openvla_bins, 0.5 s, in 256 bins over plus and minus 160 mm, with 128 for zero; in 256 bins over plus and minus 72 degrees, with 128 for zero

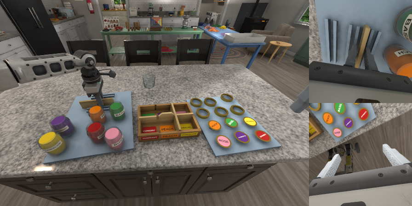R 375 13 251, 0 75 67, 99 10 -12, 110. L -263 -7 583, 0 74 67, 17 66 -73, 21. Base. Head 9 42. Camera 425, 0 -75 -67

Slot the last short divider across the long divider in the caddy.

128 128 128 128 128 128 255 128 123 123 128 128 128 0 128 128 128 128 128
